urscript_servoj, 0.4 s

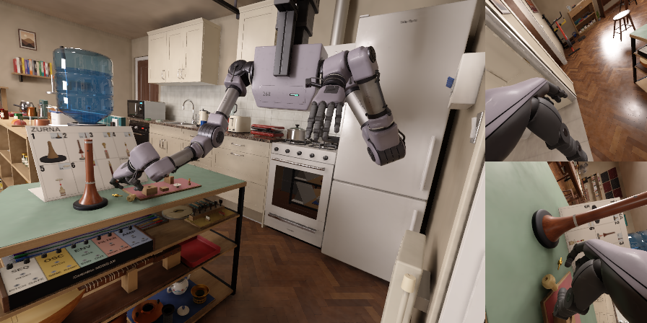R joints 29 3 47 -48 -92 66, 482 -436 55, -50 -24 -83, 31 -95 9, 25, tips 15 19 109, 23 75 110, 5 43 75, -11 40 66, -27 37 59. L joints 22 33 138 -144 115 -153, 403 223 341, 0 0 -100, -100 0 0, 96, tips 15 12 123, 26 -105 124, 5 -106 125, -16 -106 122, -40 -102 103. Torso joints 649. Base. Camera 1084 338 377, -88 -43 -20, -46 89 8
servoj([0.5080, 0.0518, 0.8119, -0.8293, -1.5985, 1.1469]) # right
rq_move(190) # right
set_thumb([0.015, 0.019, 0.109]) # right
set_index([0.023, 0.075, 0.110]) # right
set_middle([0.005, 0.043, 0.075]) # right
set_ring([-0.011, 0.040, 0.066]) # right
set_little([-0.027, 0.037, 0.059]) # right
servoj([0.3785, 0.5770, 2.4149, -2.5171, 2.0090, -2.6714]) # left
rq_move(0) # left
set_thumb([0.015, 0.012, 0.123]) # left
set_index([0.026, -0.105, 0.124]) # left
set_middle([0.005, -0.106, 0.125]) # left
set_ring([-0.016, -0.106, 0.122]) # left
set_little([-0.040, -0.102, 0.103]) # left
set_torso([0.649])
set_base([0.000, 0.000, 0.0000])

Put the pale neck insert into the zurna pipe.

servoj([0.5134, 0.0591, 0.7625, -0.8159, -1.5756, 1.1949]) # right
rq_move(193) # right
set_thumb([0.015, 0.020, 0.108]) # right
set_index([0.023, 0.072, 0.109]) # right
set_little([-0.027, 0.037, 0.060]) # right
servoj([0.3784, 0.5763, 2.4153, -2.5183, 2.0099, -2.6724]) # left
set_base([0.000, 0.000, 0.0004])
